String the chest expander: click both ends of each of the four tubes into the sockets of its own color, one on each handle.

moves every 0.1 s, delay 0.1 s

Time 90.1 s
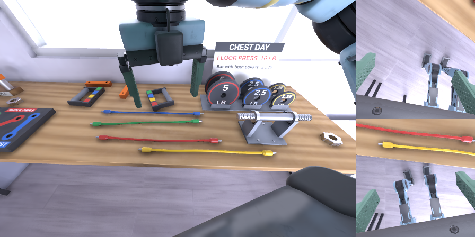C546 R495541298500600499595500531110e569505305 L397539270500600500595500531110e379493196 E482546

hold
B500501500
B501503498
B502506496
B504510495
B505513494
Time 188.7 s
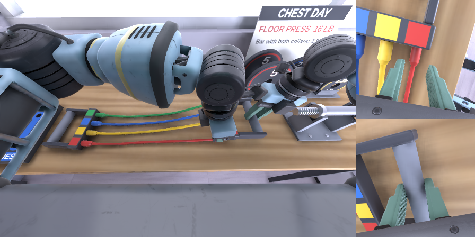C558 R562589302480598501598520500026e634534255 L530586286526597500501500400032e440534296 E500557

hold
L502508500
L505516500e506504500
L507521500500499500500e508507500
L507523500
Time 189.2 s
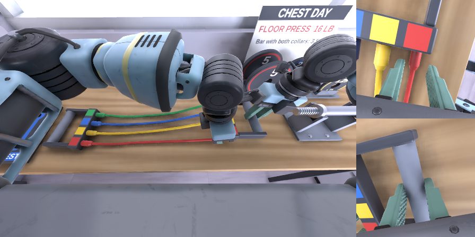C558 R562589302480598501598520500026e634534255 L532590286526597500502500400032e441535296 E500557

L506521499
L505517500500499500500
L503510500
hold
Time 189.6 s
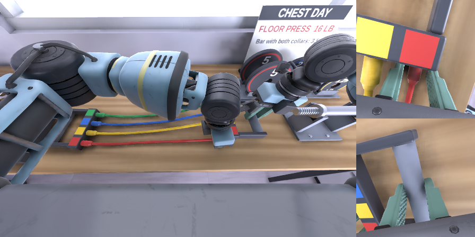C558 R562589302480598501598520500026e634534255 L534598286525597500503500400032e444540296 E500557

hold
hold
L500501500500500500468
L500500500
hold
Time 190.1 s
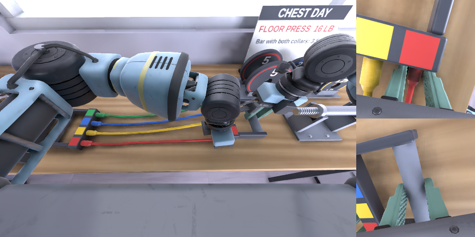C558 R562589302480598501598520500026e634534255 L534598286526597501503500400018e444540296 E500557

hold
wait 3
L491499500
L483497500
L484488502500501500500
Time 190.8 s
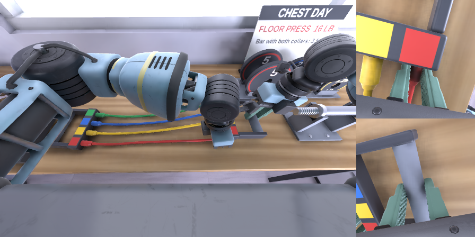C558 R562589302480598501598520500026e634534255 L533598286526597501503500400016e442540296 E500557

L491480504
L497478504500502500500
L500481504
R500499500 L501489503
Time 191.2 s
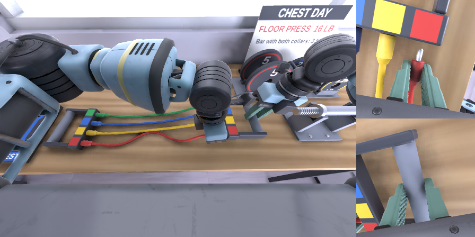C558 R562589302480598501598520500026e634534255 L528591287526597500501500400016e438537297 E500557

hold
L500500500
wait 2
L502501500e501497500
L505502499500499500500
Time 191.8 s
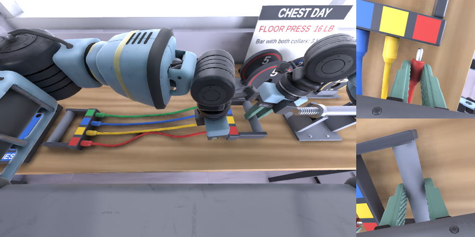C558 R562589302480598501598520500026e634534255 L529588288526597500501500400016e438536296 E500557

L507501499
L507500500
L507500500500500499500
R499499500 L506499500
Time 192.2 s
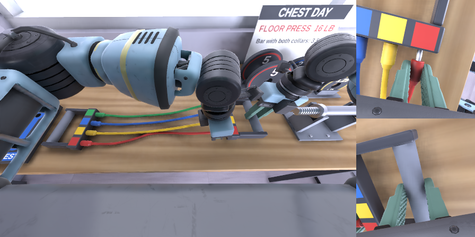C558 R562588302480598501598520500026e634533255 L531589288526597500502500400016e440535296 E500557

L504499500
hold
L503500500
R498499499500501502500
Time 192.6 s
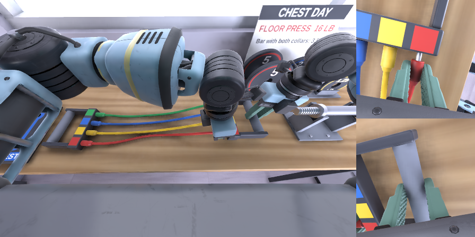C558 R563588302481598501598519501026e634533255 L532589288526597500502500400016e441535296 E500557

hold
hold
R494499498499502503500 L505498501501500498500
R492499497498502504500 L509497502501499497500
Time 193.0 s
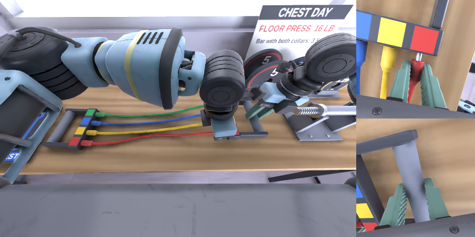C558 R563588302481598501598519500026e634533255 L532589288526597500501500400016e441535296 E500557

R491499497498502504500 L512497502501499497500
R490499496498503504500 L513497503502499496500
R488499495498503505500 L513496503
R487499495 L512496504
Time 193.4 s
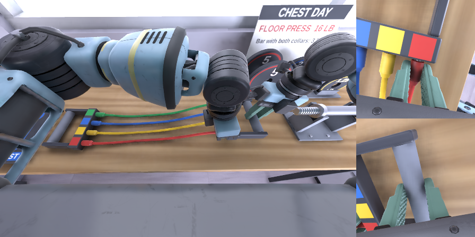C558 R562588302480598500598520498026e634534255 L534588288526596501502501400016e443535296 E500557

R487499496499503505500 L512497504501499495500
R488499496
R491500497500501504500 L508499503501499496500
R495500498500500502500 L505500502501499498500
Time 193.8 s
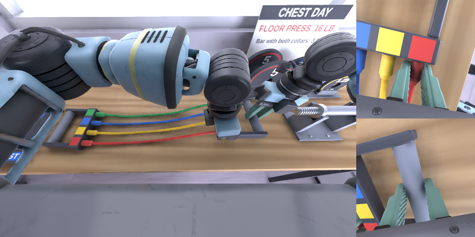C558 R562588302480598500598520498026e634534255 L534588288526596500501500400016e443535296 E500557

R499500499501499501500e500498501 L502501501500499500500
R502500501501498500500e500497498 L500502500
R503500501501498499500 L498502500499500501500
R504500501 L496502499499500502500
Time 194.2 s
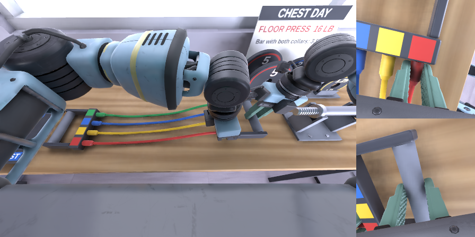C558 R562589302480598501598520500026e634533255 L535589288527596501502500400016e443535296 E500557

R504500501501499499500
hold
L496501499
hold
L496501499499501502516
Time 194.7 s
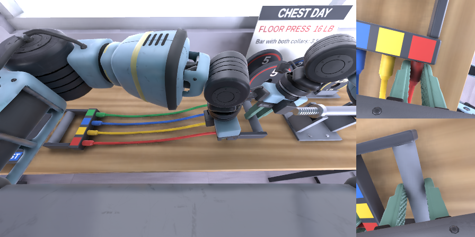C558 R562589302480598502598520500026e634533255 L535589288527596500502500400016e443536296 E500557

R502499500500500500500 L498500500500500501500
R498499499499500502500 L501498501
R497499498
L500498500500500500500
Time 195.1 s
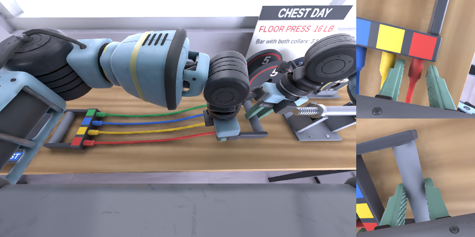C558 R563589302480598501598520500026e634533255 L534589288526597500502500400032e443536296 E500557

L498491500
L493481500
L481475501500500501500
R499500500 L468475503500500502500e472484499
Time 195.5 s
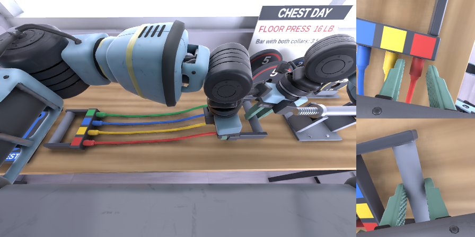C558 R562589302480598501598520500026e634533255 L533585288526597500502500400032e442534296 E500557

R498508501501500500500 L457482506500501503500e462487498
R497516501e498504504 L449490507500501504500e457492495
R497519501500499500500 L446493507499500505500e454494493
R498516501 L446492507499500505500
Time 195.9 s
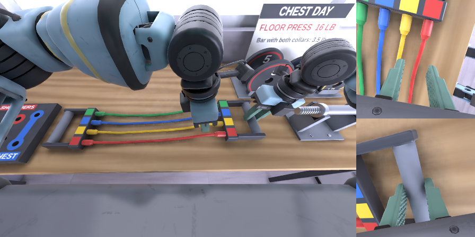C558 R562592302481598501598519500026e634534255 L515576290522598501501500400032e426528295 E500557

R499512499 L445494507500500505500
L450493506500500504500
L469496503500500503500
L489499501
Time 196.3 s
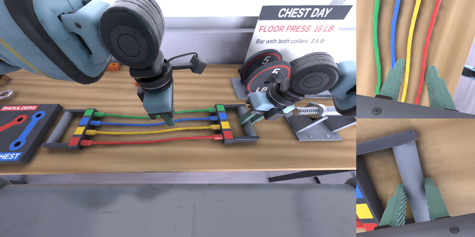C558 R561597302480598501598520501026e634536256 L492573293516599500501500400032e407527290 E500557

hold
hold
hold
hold
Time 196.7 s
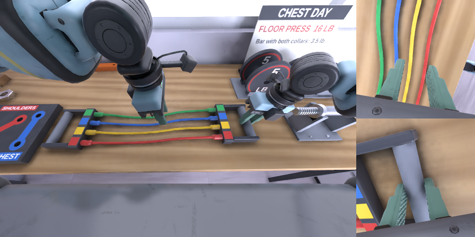C558 R561597302480598501598520501026e634536256 L490573293515599500501500400032e405527289 E500557

R500501500500500498522 L478497503500500502500
R500500500 L454494506500501504500e464498482
R500492500 L444493507500501504500e458497476
R502483500 L445493507499500505500e461498475
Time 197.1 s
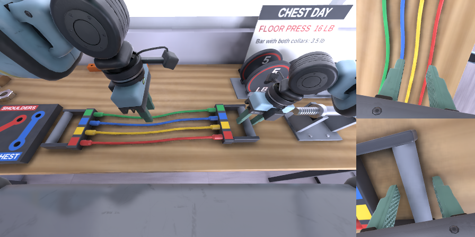C558 R561597302481598501598518501048e633536257 L477571295511599500501500400032e397527285 E500557

R505473500 L446493507500500505500
R505465500 L446493507500500505500
R502457500 L448493507500500505500
R500455500500500500500e498482499 L452494506500500505500
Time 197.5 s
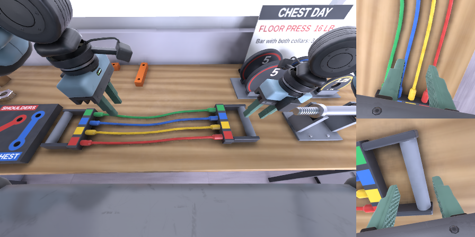C558 R563584302482598502598518501048e634532255 L453568298505600500501500400032e381527274 E500557

R499458500 L463495505500500504500
R498462500 L474497504
R499472500 L487499502
R499481501 L496500500500500501500
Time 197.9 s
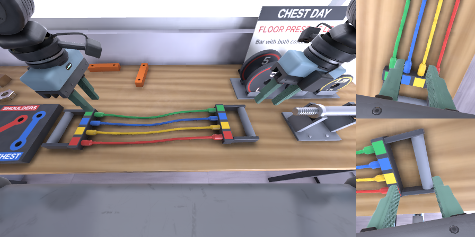C558 R563567302482598502598518502048e633526255 L439567300501600500500500400032e372529265 E500557

R500490500 L501500500
hold
hold
hold
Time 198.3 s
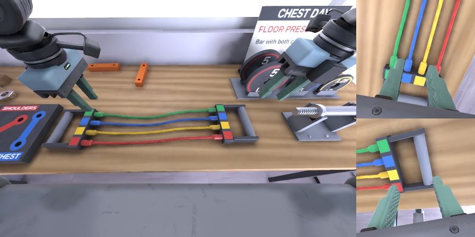C558 R563563302482598502598518502048e632524256 L439567300500600500500500400032e372529265 E500557

hold
hold
hold
hold
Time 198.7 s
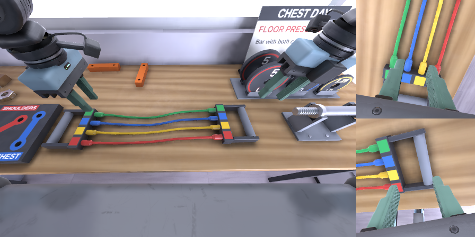C558 R563563302482598502598518502048e632524256 L439567300500600500500500400032e372529265 E500557

hold
hold
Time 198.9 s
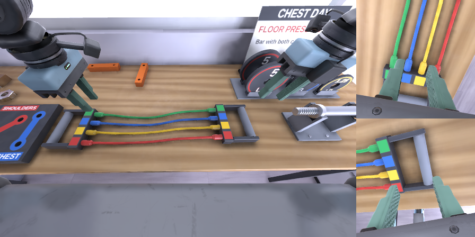C558 R563563302482598502598518502048e632524256 L439567300500600500500500400032e372529265 E500557

hold
hold
hold
hold
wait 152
done
